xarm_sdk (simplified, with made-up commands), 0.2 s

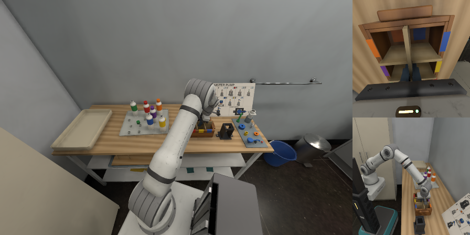R -28 -593 79, 24 9 -97, -32 95 1, 5. Base. Head -72 43. Camera -51 71 750, 22 -70 -68, -95 -31 0
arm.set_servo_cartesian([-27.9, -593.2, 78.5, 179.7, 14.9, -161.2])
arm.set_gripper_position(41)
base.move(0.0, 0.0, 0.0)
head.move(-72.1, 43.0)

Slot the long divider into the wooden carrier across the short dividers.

arm.set_servo_cartesian([-28.0, -593.3, 78.3, 179.7, 14.9, -161.2])
arm.set_gripper_position(350)
base.move(0.1, 0.0, 0.0)
